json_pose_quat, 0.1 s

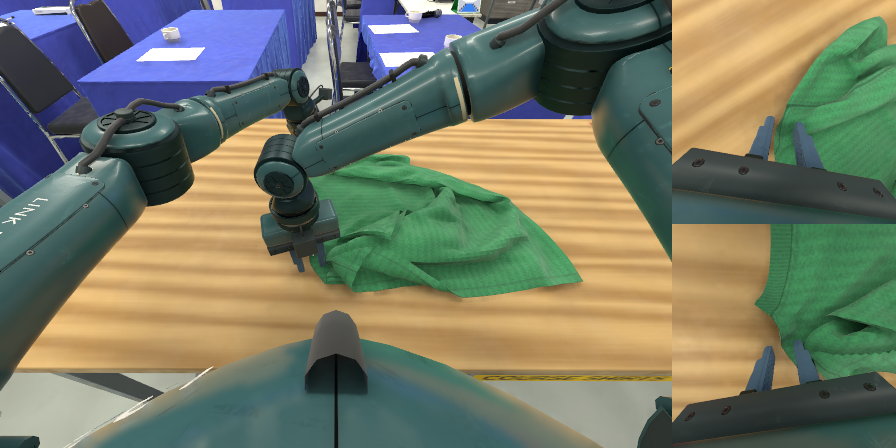R 382 46 817, 1 -9 -100, 26 -96 8, 27. L 670 24 825, 18 -31 -93, -73 -68 8, 28. Base. Head 0 48. Camera 108 0 1223, 67 0 -74, 0 -100 0
{"right": {"position": [0.382, 0.046, 0.817], "rotation": [0.043, 0.990, 0.131, -0.002], "gripper": 0.027}, "left": {"position": [0.670, 0.024, 0.825], "rotation": [0.107, 0.904, -0.387, 0.146], "gripper": 0.028}, "base": [0.000, 0.000, 0.000], "head": [0.000, 0.839]}

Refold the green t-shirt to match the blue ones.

{"right": {"position": [0.382, 0.045, 0.815], "rotation": [0.044, 0.990, 0.131, 0.000]}, "left": {"rotation": [0.105, 0.904, -0.387, 0.146]}}
